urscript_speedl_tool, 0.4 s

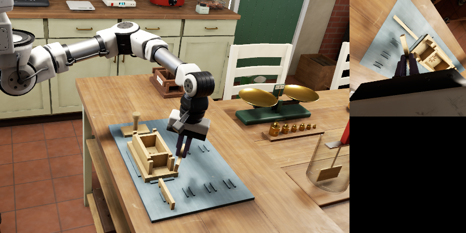R 92 606 841, -8 100 2, -97 -8 22, 9. Base. Camera 748, 6 50 86, 99 -12 0

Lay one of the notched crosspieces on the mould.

speedl(in_tool([-0.038, 0.109, 0.012, -0.22, -0.24, 1.62]), a=5)
rq_move(255)
set_base([0.000, 0.000, 0.000])
